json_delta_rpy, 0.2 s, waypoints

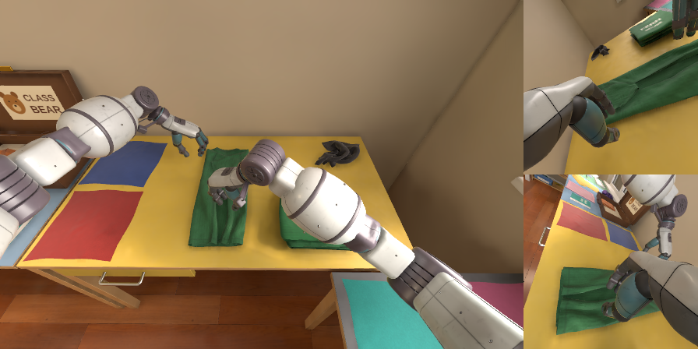R 601 108 848, 1 0 -100, 52 86 1, 33, tips 22 31 153, 30 84 155, 6 85 155. L 864 281 823, -1 -1 -100, -20 98 0, 32, tips 21 -32 153, 30 -85 155, 6 -85 154. Base. Head 0 48. Camera 202 0 1422, 67 0 -74, 0 -100 0

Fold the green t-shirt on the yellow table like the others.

{"right": {"position": {"x": 51.0, "y": -16.9, "z": 12.0}, "rotation": {"roll": 0.0, "pitch": 0.0, "yaw": -5.5}, "thumb": {"thumb_x": 0.0, "thumb_y": 0.1, "thumb_z": 0.0}, "index": {"index_x": -0.2, "index_y": 0.5, "index_z": -0.3}, "middle": {"middle_x": 0.0, "middle_y": 0.1, "middle_z": 0.1}}, "left": {"position": {"x": 16.0, "y": 0.0, "z": 15.0}, "rotation": {"roll": 0.0, "pitch": 0.0, "yaw": 8.0}, "thumb": {"thumb_x": -0.1, "thumb_y": -0.1, "thumb_z": 0.0}, "index": {"index_x": -0.1, "index_y": -0.6, "index_z": -0.5}, "middle": {"middle_x": -0.5, "middle_y": -0.6, "middle_z": -0.2}}, "head": {"pan": 0.1, "tilt": 0.0}}
